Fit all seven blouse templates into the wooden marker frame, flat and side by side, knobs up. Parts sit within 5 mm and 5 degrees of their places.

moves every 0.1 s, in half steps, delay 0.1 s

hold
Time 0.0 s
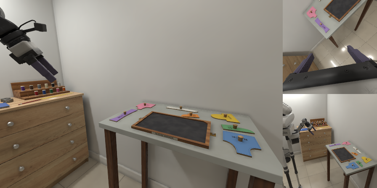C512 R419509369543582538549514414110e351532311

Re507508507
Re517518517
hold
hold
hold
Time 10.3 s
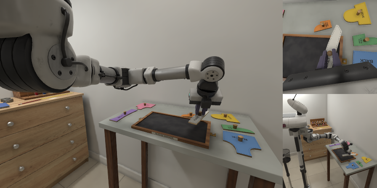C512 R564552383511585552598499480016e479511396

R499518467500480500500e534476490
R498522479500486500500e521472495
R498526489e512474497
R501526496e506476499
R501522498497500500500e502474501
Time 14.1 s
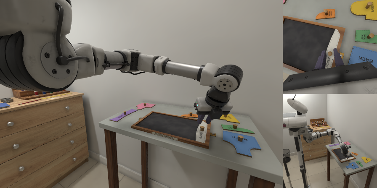C512 R565558376501584554600500498025e489493393

R568478512500490500500
R578486514500488500500
R583492515500486500500
R586498515500486500500
R584502514498488499500
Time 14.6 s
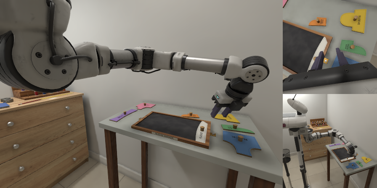C512 R583553379495585553600501509040e505492384

R573508511500490497500
R562512510501492498500
R546518508501494498500
R530520507501496498500
R515518503
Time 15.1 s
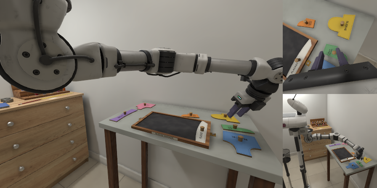C512 R602555382490585551598501518040e520495371

R506512502
R502506501
R500502500
hold
hold
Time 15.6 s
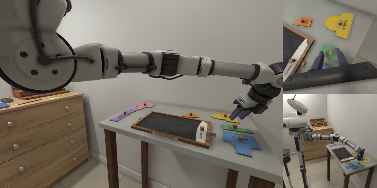C512 R604558382490585552598500519040e522497369

hold
R500514500500498500500
R500528500
R500538500500500503500
R500538500
R500528500
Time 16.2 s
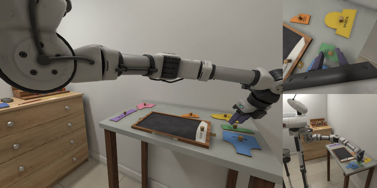C512 R604564382489585552598501520040e522500368

R500518500
hold
hold
R500500500500500500460
hold
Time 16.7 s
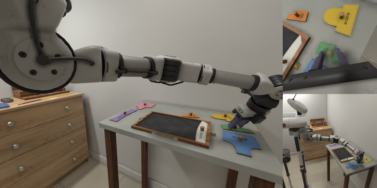C512 R604568382489585552598501520040e523502367

hold
hold
hold
hold
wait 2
R500474500
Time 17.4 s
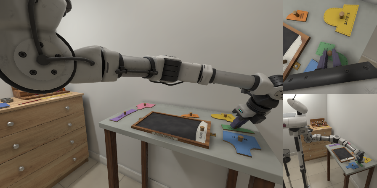C512 R604568382489585552598501520016e523502367

R497450500
R487446505500506500500
R475456514500514500500
R462468519500522500500
R451474524500528500500
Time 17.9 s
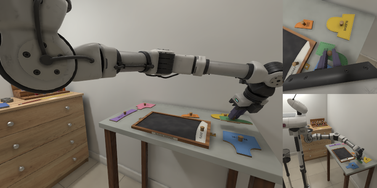C512 R600556384493585553599501512016e518496372

R443482528500532500500
R439490530499534502500
R437498529499536502500
R439500527500536500500
R437500526500536500500
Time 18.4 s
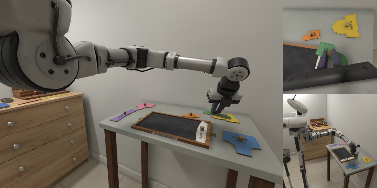C512 R584553392510585552598501480016e496490389

R436500528500536500500
R436500528497536500500
R437500529499536502500
R437500529500536500500
R437502526500536500500
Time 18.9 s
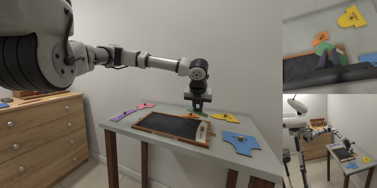C512 R567553399527585545585500448016e468487399

R435500525500536500500
R434500527500536500500
R436500528498536499500
R436500528500536500500
R434500527500536500500
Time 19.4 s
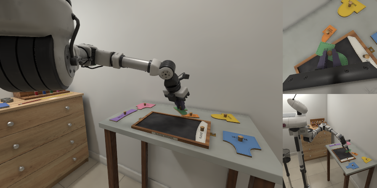C512 R549553406542585533563499422016e439486399

R433500525499536502500
R433500525499536502500
R434502527500538500500
R434504527500538500500e431520470
R435506525500536500500
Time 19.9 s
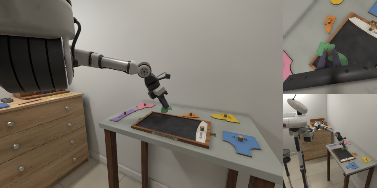C512 R531553413551585516532499405016e415485391

R442510522500532500500
R450514518500526503500
R463518513500518503500
R476522510500512500500
R488528503500508500500
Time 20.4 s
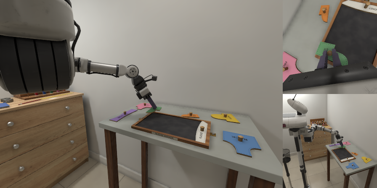C512 R518557418553585503508498400016e403493385

R496530502
R500522500
R500514500
R501508498
hold
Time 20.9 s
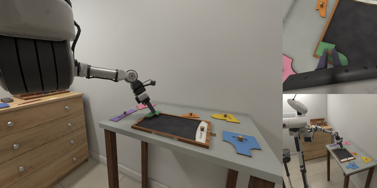C512 R517562418553585502506498400016e402497385

R500500500
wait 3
R498504499
R500506497
R500508497
R500510500
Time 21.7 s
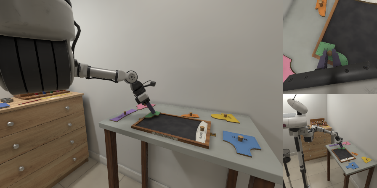C512 R517563418553585502506498400016e402497385

R500510500
R500508500
R498506503
R498504506
hold
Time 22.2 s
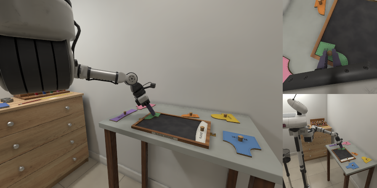C512 R517565418553585502506498400016e403499385

R499502502
R500502500
hold
hold
R500502500500500500510
R500502500500500500509
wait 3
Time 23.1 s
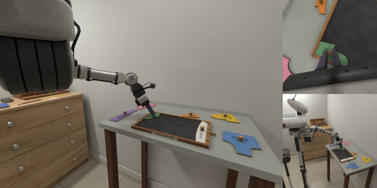C512 R516566418553585502506498400021e403499385

hold
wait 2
R500472500
R497446500
R482448504500494500500
R467462508500486500515
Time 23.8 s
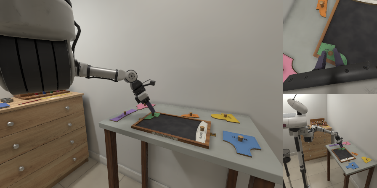C512 R516560418553585502506499400025e402496385

R448472514499478502500
R433480518499474502500
R422486520500470503500
R416492521500468503500
R413500521499466502500
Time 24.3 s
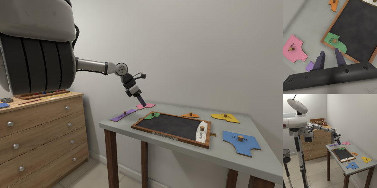C512 R501553422550586513527499404040e391488376

R413506521499466502500
R423508518499470502500
R438512514499476502500
R455516512499484502500
R470520508499488502500
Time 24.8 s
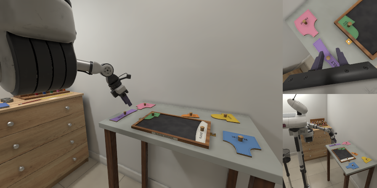C512 R480554427543586526553499415040e381485363

R483518503
R494512501
R500506500
hold
hold
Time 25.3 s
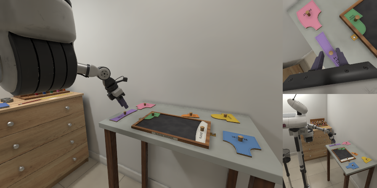C512 R475558429541587528558499418040e380486362

hold
hold
R502514501
R500528503
R499536502
R500536500
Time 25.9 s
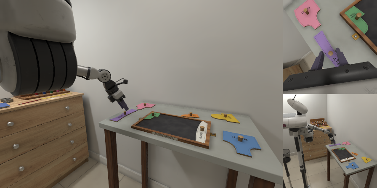C512 R476562429541587528558499418040e380487362

R501528498
R500516500
R498508499
hold
R500500500
